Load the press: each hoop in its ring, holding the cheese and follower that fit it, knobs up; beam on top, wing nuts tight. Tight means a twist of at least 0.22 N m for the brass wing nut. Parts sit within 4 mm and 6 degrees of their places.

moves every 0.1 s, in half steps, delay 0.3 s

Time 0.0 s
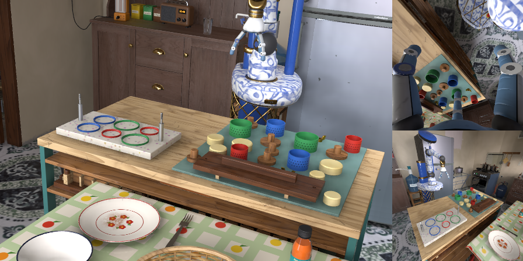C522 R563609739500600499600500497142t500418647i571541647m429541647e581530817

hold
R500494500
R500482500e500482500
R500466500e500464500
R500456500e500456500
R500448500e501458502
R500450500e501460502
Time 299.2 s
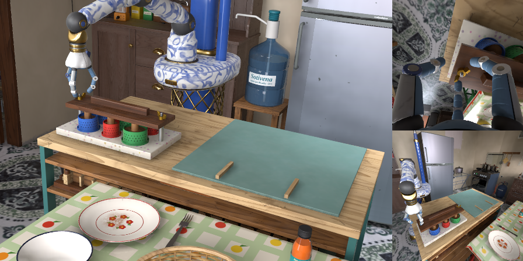C522 R397640676500600500578500438059t500464647i531518646m465522647e446557738

R505498526m505494499
R513498523500502500500m506494498e517472508
R521500520m508496498
R524500515m508497498
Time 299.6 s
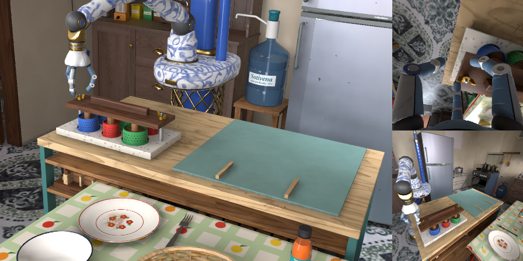C522 R396640681500600500578500437060t500464647i531518646m462519648e445553741

R526500509
R527500501m506499499
R527498494m505501500
R518500495m503503501
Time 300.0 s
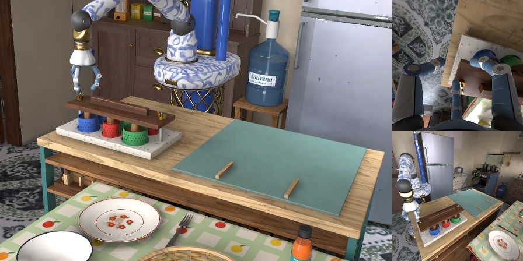C522 R400640685500600499577500437056t500464647i531518646m467514646e449547743

Rm501504501
Rm499506501
Rm498506501
R501500497m496506501
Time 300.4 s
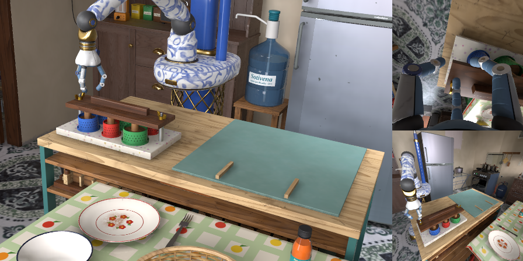C522 R405640685500600500577500437052t500464647i531518646m473513645e451545743

R506500491m495504502
R513500484m494504502
R513502477500502500500m493504502
R508502473m492504502
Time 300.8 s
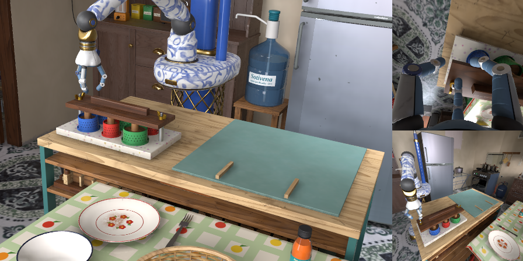C522 R405640684500600500577500437052t500464647i531518646m474517646e451545743

R500502471m490503502
R491502472
R484502477m490501501
R479502480
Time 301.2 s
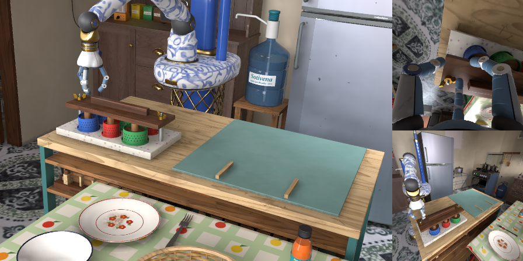C522 R407640680500600500577500436053t500464647i531518646m474520646e452547741

R475502488501502502500m493498500
R472500494m496496500
R474500501m501495500
R476500507m504496499
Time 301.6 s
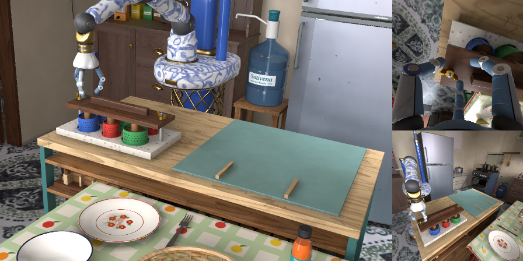C522 R404640675500600500577500436060t500464647i531518646m466524647e450553738

R477500513m505497499
R481500518
R486500522500502500500
R492500524
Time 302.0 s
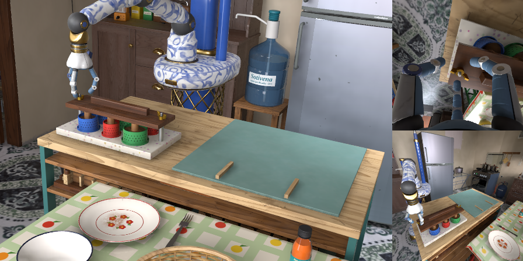C522 R398640675500600500577500436058t500464647i531518646m466519647e447557737

R501498526m501500500
R508498526
R513500523
R518500519
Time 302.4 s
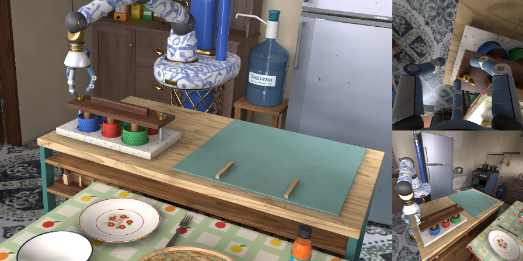C522 R396640680500600500576500435056t500464647i531518646m468518646e446555740

R524500515m504499500
R528500510500502500500m505499500
R527500501
R526498495m505500499
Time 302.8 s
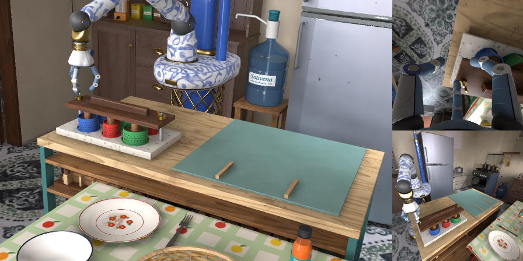C522 R399640685499600500576500435058t500464647i531518646m465518647e448549742

R523500487m504501499
R521500481m503502499
R516500477m502503500
R509500474m501504501
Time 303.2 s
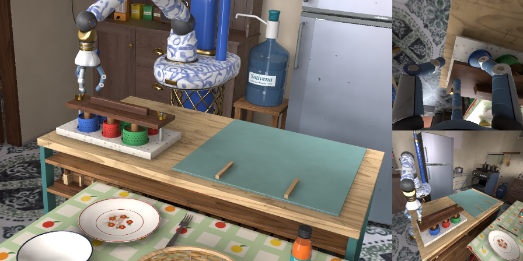C522 R404640685499600500575500434054t500464647i531518646m470516646e451545743

R501502473m499505501
R494502473
R489502476m496505501
R482502481500502500500m495505501
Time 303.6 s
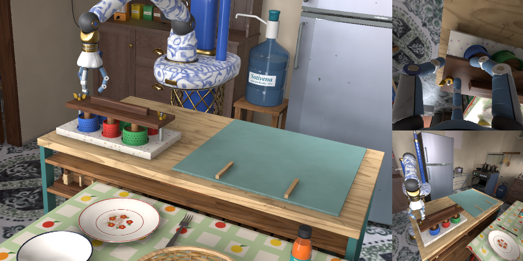C522 R407640680499600500575500434052t500464647i531518646m473515646e452547741

R477500487m493504502
R476500492m492503502
R482502498m492502502
Rm493501501
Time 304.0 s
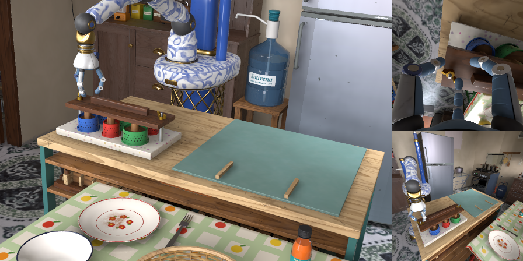C522 R404640675500600500575500434053t500464647i531518646m474519646e450553738

R497500499m494500500
Rm495498500
Rm496497500
R500498500t500504500i498499500m500495500
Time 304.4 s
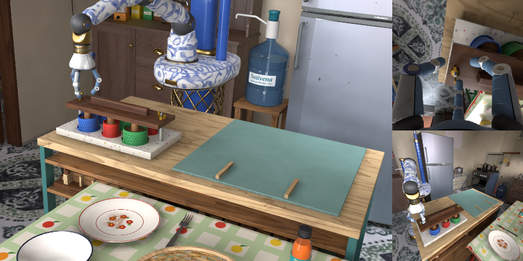C522 R402641674500600500575500434057t500464647i531518646m469522647e448556737

R505500497500504500500t500506500i493496501m507493500
R509500492500506500500i491495501m510492500
R507500493500506500500t500506500i496498500m510493500
R503500493500504500500t500506500i495497500m506497500
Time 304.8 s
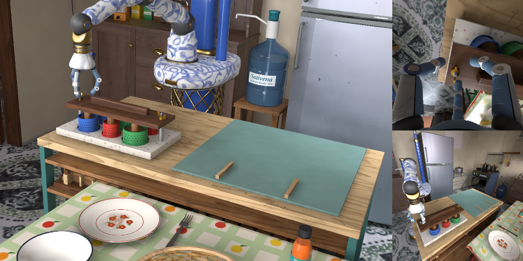C522 R402640674500600500575500433055t500466647i530517646m468520647e448556737

R500500493500504500500t500503499i496498498m503498498
R498500494500506500500t500506498i491495497m507496497
R498500494500514500500t500501500i499499500m501499500
R500500493500522500500
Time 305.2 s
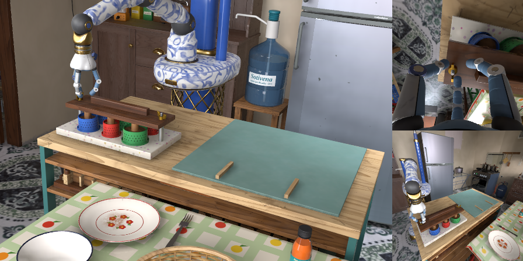C522 R403641672500600500572500431037t500474647i523514647m477513647e449557736

R500500493500530500500
R499500496500534500500
R499500496498536501500i501501500
R499500496498536501500
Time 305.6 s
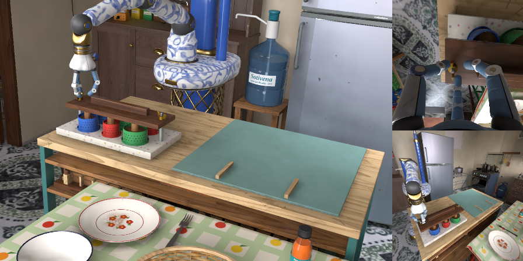C522 R403641671500600500562500422032t500475647i520512646m479512646e449559735

R499500496500536500500m498500500
R499500496500536500500
R499500496500536500500
R498500497500536500500m498500500
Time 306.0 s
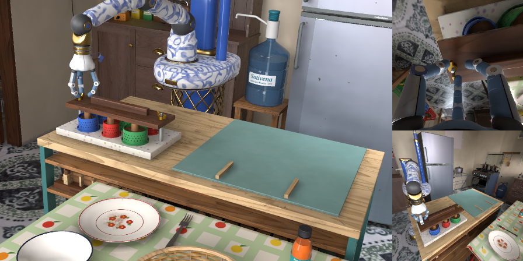C522 R403641670499600500539500408034t500474647i522512647m479513647e449560734

R498500497500536500500
R498500497500536500500
R498500497500536500500
R498500497500536500500t500502499
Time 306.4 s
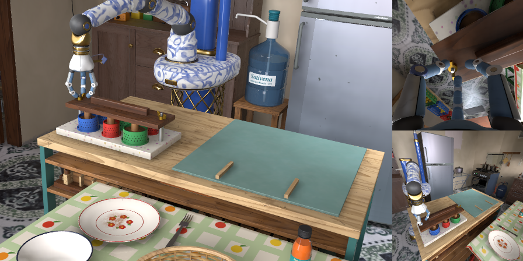C522 R402641669500600500512500401035t500474647i522513647m479513646e450562733

R498500497500536500500m499499500
R498500497498536501500
R498500497498536501500
R496500498500536500500m499499500
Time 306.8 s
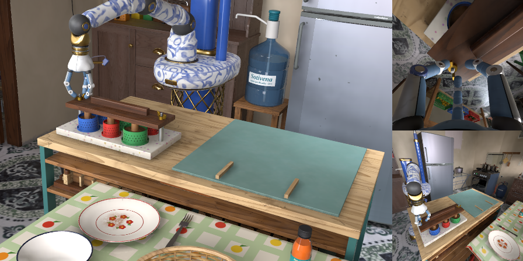C522 R402641668500600500484500401035t500474647i522513647m478513646e450564732

R496500498500536500500m500499500
R496500498500536500500
R497500499500536500500
R497500499500536500500
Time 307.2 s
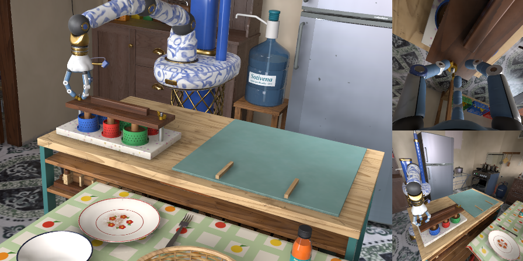C522 R401641668500600500457500410035t500475646i522513647m478513646e450565732

R496500498500536500500
R496500498500536500500t500502500
R496500501500536500500e504508495
R496498501498536501500
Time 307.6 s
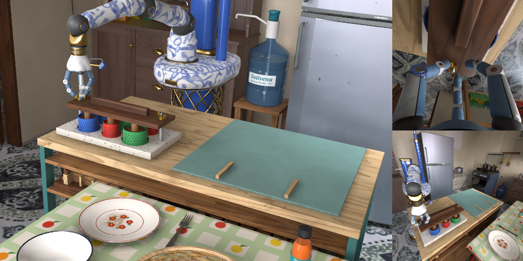C522 R401641667500600500434500425034t500475646i522513647m478513646e450567731

R496500501498536501500m500500501
R496500501500536500500
R496500501500536500500
R496500501500538500500t500501499
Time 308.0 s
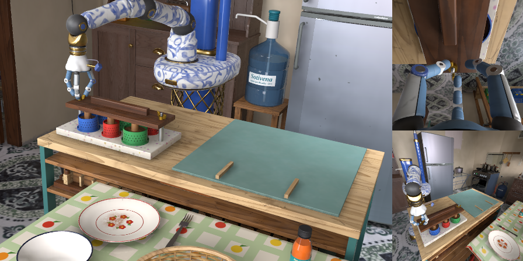C522 R400641667500600500416499446034t500475647i522513647m478512646e450568731

R496500501500536500500
R496500501500536500500
R496498501500536500500m499499499
R497500502500536500500
